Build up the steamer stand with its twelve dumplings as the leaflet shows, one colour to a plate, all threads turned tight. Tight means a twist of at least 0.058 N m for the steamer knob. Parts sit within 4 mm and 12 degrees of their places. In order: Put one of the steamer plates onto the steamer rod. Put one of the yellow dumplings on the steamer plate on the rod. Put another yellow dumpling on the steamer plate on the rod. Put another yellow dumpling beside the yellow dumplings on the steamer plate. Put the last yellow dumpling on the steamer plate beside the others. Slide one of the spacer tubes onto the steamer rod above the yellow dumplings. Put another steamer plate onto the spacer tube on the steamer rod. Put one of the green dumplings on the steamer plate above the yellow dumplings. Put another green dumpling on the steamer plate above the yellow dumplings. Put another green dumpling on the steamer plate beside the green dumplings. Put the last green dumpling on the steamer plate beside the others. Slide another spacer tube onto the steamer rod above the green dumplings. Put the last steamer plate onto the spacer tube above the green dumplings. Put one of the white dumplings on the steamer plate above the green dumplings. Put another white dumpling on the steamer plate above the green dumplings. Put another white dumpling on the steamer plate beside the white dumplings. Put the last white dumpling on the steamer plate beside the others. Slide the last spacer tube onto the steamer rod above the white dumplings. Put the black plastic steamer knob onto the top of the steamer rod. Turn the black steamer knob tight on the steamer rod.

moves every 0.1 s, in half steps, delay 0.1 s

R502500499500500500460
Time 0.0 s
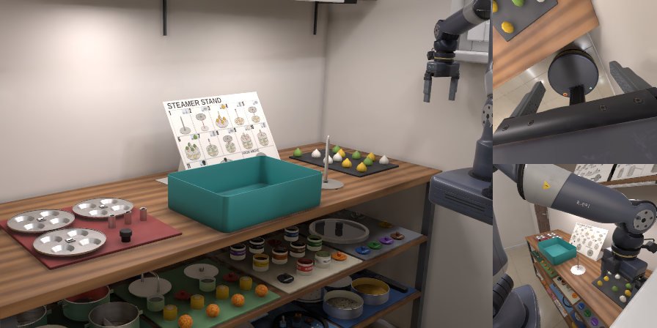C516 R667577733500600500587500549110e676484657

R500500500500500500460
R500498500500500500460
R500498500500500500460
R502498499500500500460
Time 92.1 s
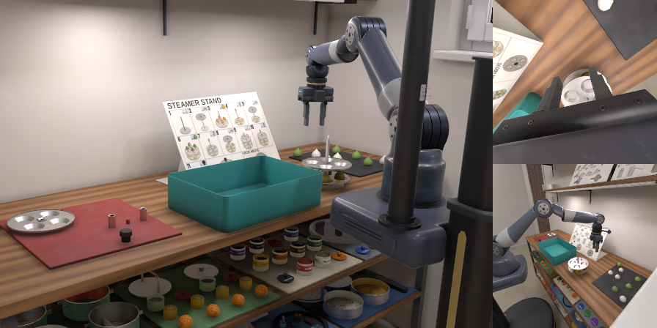C516 R563601735500600500597500526046e584521656

B517436500
B516438500
B516441499
B515444499
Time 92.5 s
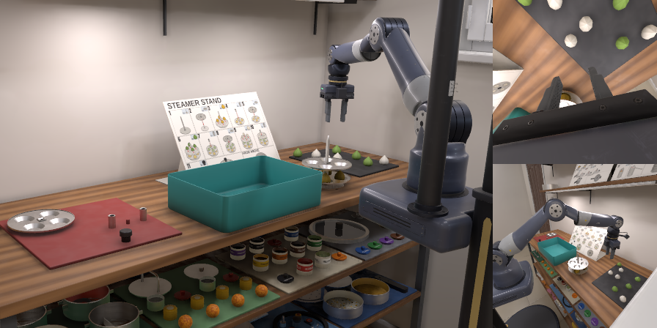C516 R582601753500600500597500526046e606521676

B514450500
B512456500
B510461500
B509467500
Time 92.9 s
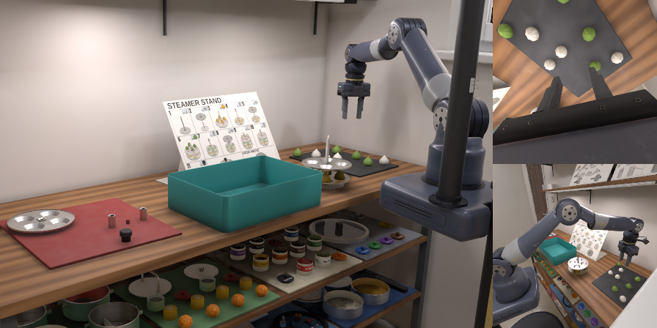C516 R602600772500600500597500526046e623521693

B507474500
B505482500
B503489500
hold
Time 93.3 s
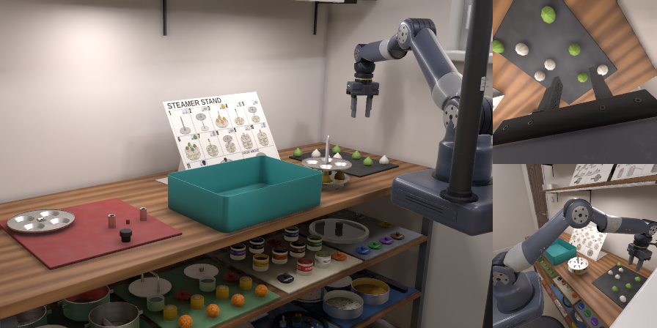C516 R611600780500600500597500526046e632521701

hold
R498502498
R500522498
R498546500
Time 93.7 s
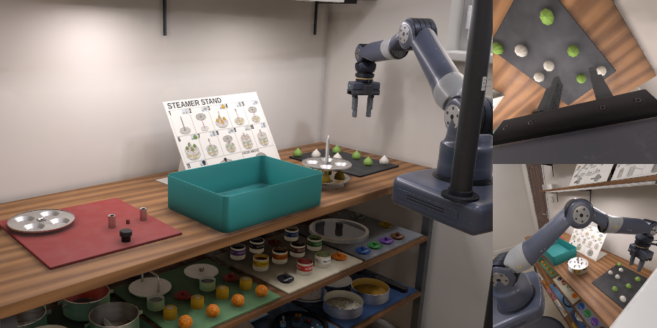C516 R612601781500600500597500526046e633521702

R496570499
R496586499
R496588499
R496580499
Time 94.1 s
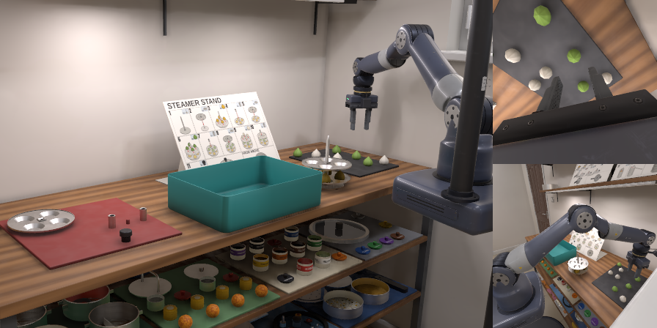C516 R611615781500600500597500526046e631527705

R498560500502498500500
R500542500
R500520498
hold
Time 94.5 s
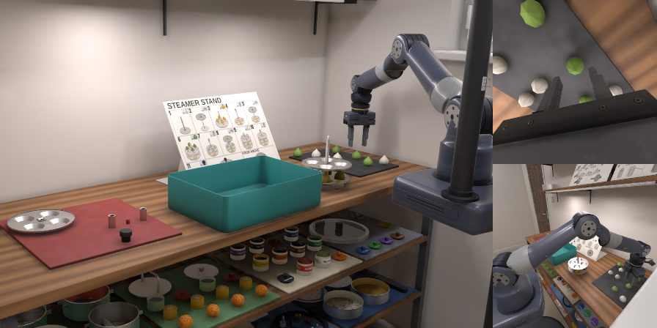C516 R610630781500600500596500526046e630533708

hold
hold
R502518500500500500494
R502536500
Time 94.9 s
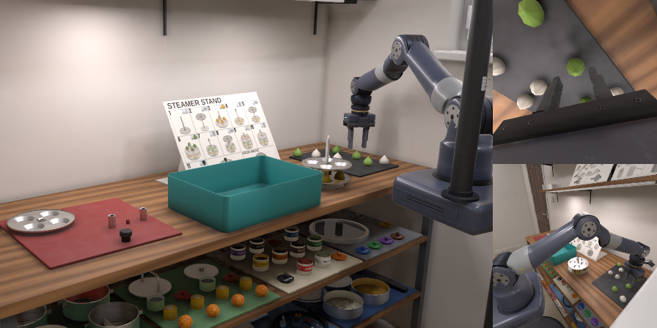C516 R610631781500600500596500527046e630533708

R502538498
R500528498
R500518498
R500508500
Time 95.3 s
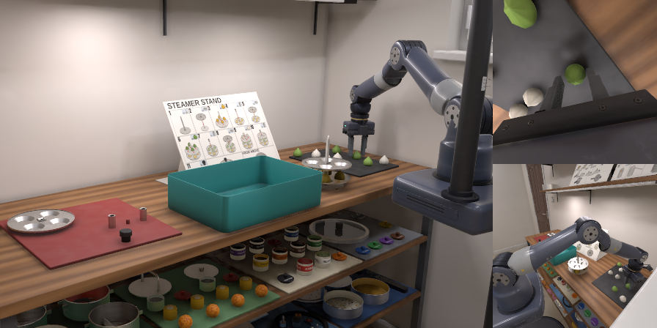C516 R610638781500600500596500527040e630538710

R500502500
hold
R502498498500500500489
hold
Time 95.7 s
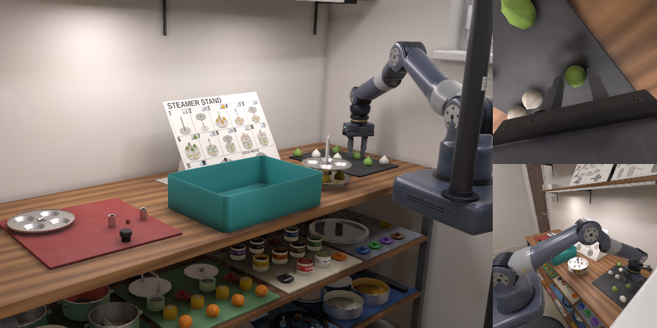C516 R610639781500600500596500527040e630539711

hold
hold
hold
hold
R497476493
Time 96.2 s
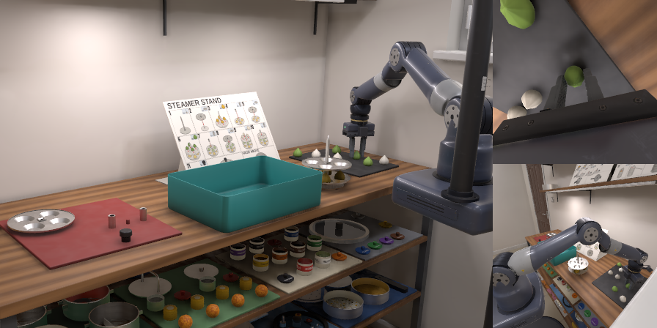C516 R610639781500600500596500527030e630539711

R492452485
R480444458500502500500
R466450434
R456454418500504500500
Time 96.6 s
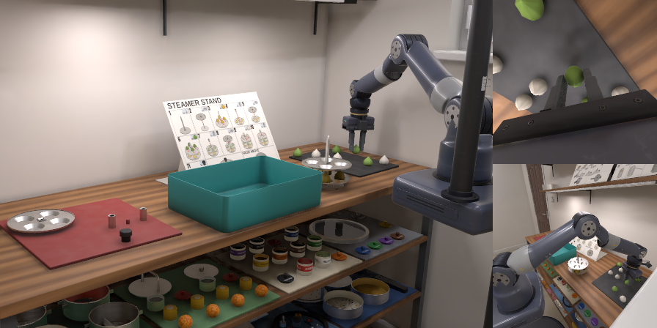C516 R608632777500600500597500526030e629531707

R455462414
R453466412498504500500
R451470411498506502500
R451472409500506502500
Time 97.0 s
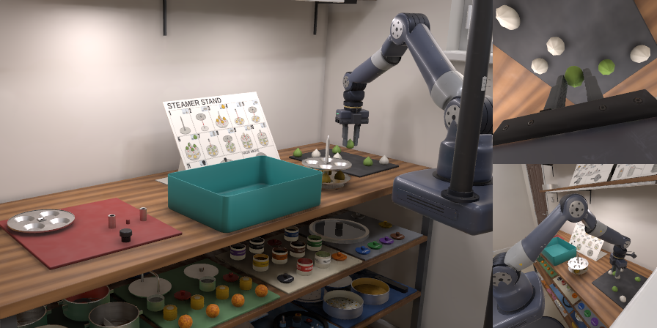C516 R598623759501600500597499523030e624516695

R451474409500504500500
R451478409498504500500
R449484409498504500500
R447488409500504500500
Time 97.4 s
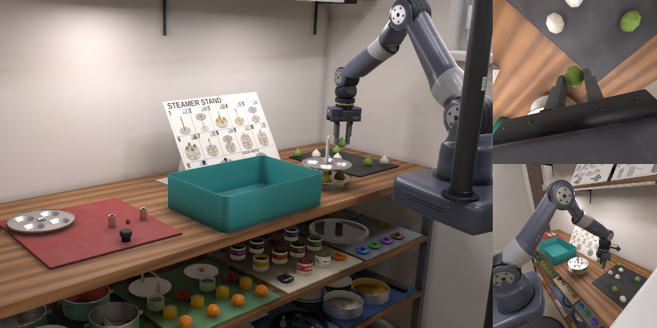C516 R586618739500600500598500520030e620506683

R447492409500504500500
R454498416
R459504423
R470508443498500502500
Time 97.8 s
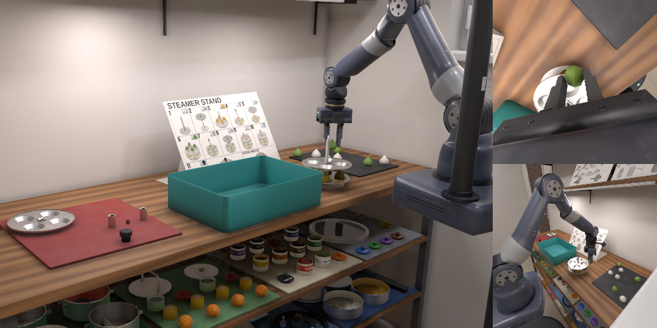C516 R575616719501600501599499517030e615500672

R481508463
R491504482
hold
R502500498
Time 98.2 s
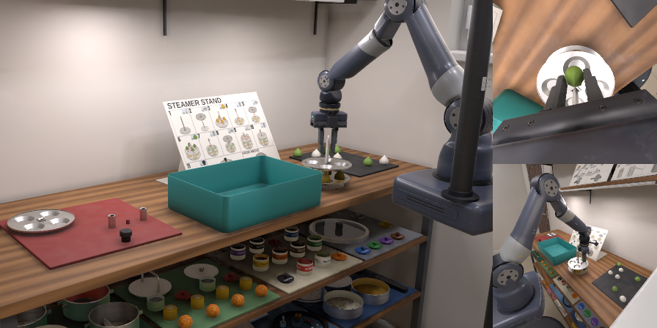C516 R570618710500600500599500517030e612500669

hold
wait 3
R504498501
hold
R502498500
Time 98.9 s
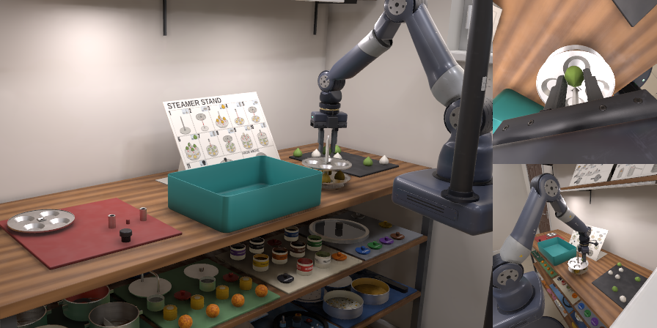C516 R570618710500600500599500517030e612500669

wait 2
R505510497
R509520497
R507524497
R504522499
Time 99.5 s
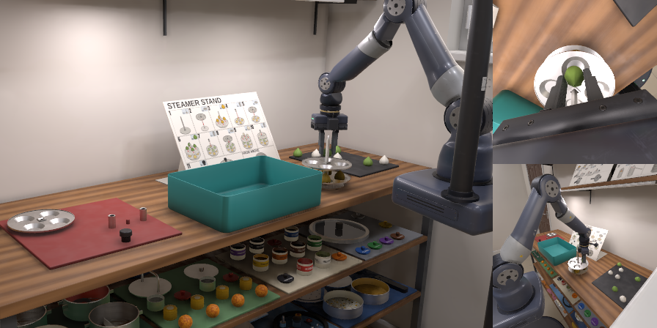C516 R571621710500600500599500517030e612501669

R502514498
R502506500500500500511
R500502500
hold
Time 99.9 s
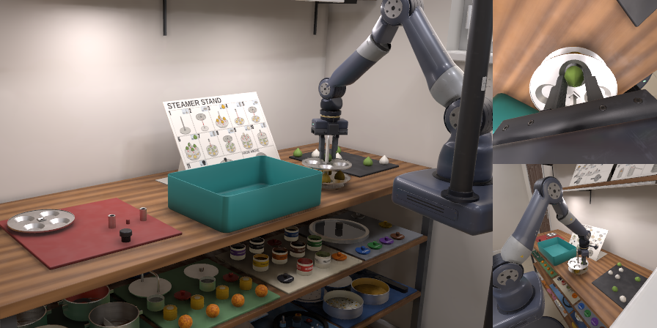C516 R571624710500600499599500517030e610502671

hold
hold
hold
R504474501
R507450505
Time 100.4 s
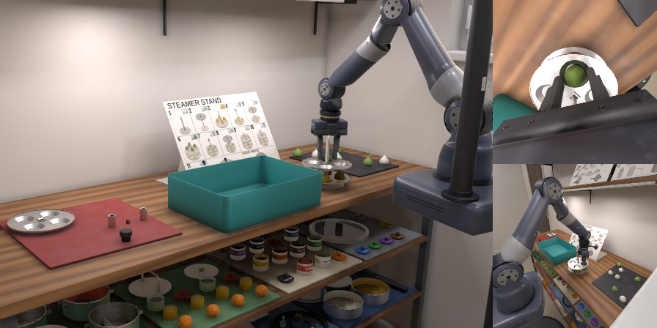C516 R571624710500600499599500517041e610503671

R526444526
R547454552500498500500
R562474568500496500500
R571492576502496500500
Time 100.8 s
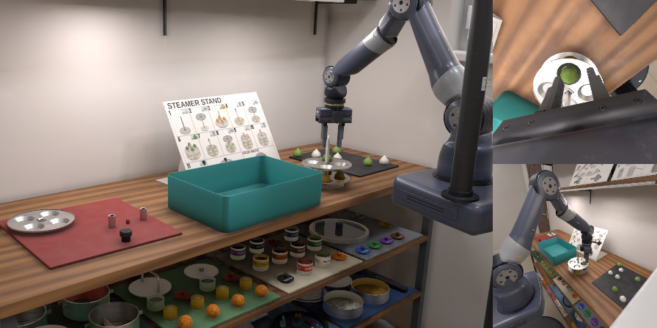C516 R576614716500600500598500518041e617498670

R575506576500496500500
R574514574500494500505
R574522574500494500500
R572526572502496498500
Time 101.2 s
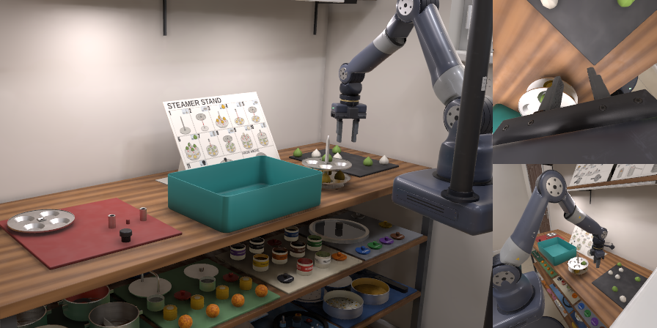C516 R592615733500600499598500521046e624501678

R574532570502496498500
R571538566502496500500
R562542560500496500500
R555542553500496500500
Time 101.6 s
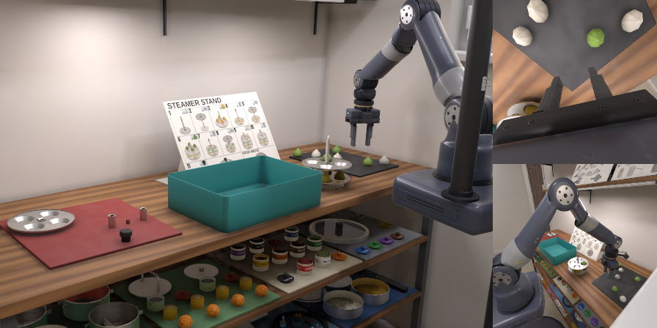C516 R607622748500600500597500525046e630507689

R539536538
R525526524
R512514512
hold
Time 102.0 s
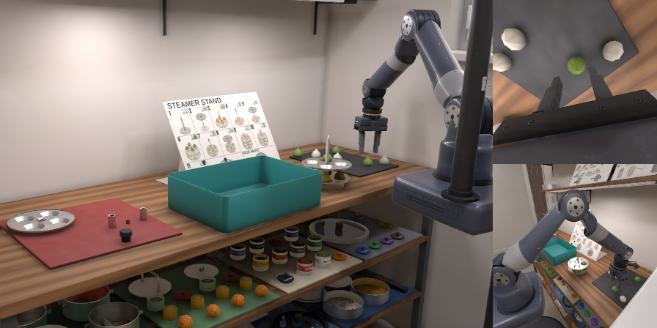C516 R616630757500600499596501526046e633515698

hold
hold
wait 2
R498498498
hold
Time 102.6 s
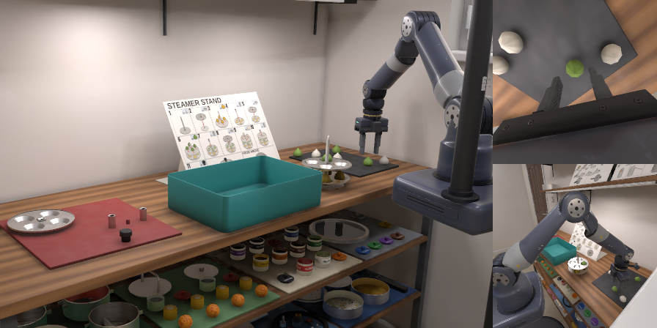C516 R616630758500600500596500526046e633515698

hold
R502498498
hold
R503510496500500500494
R501528496
R500536498
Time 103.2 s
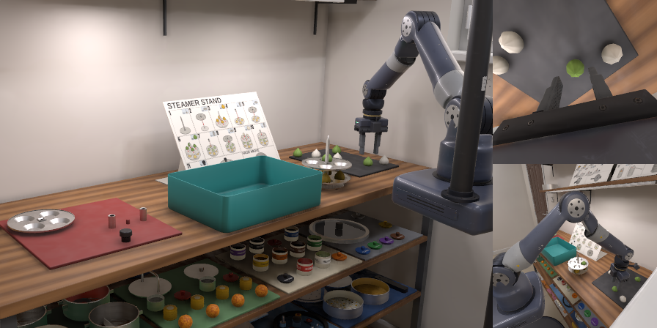C516 R616631758500600499596500526042e633516698

R500534498
R502524498502500500500
R502514498
hold
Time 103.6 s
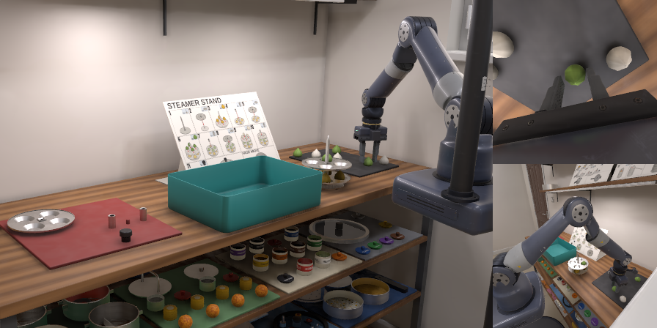C516 R616638758500600500596500526040e632520701

hold
R500498498500500500489
hold
hold
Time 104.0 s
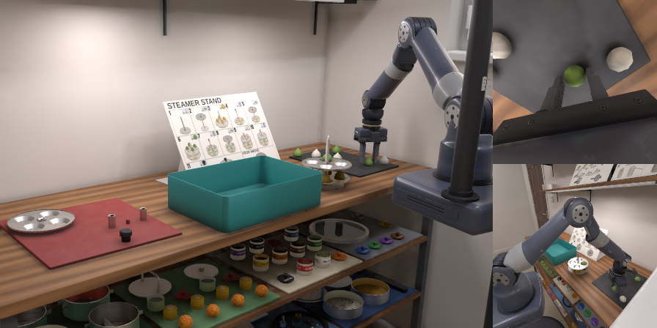C516 R616639757500600500596500526035e632520701

hold
hold
hold
R498476498
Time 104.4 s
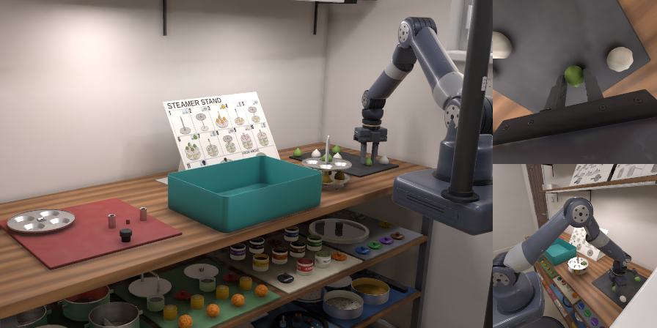C516 R616639757500600500596500526030e632520701

R493452493
R475438478500492500500
R455434463500482500500
R439436452500474500500
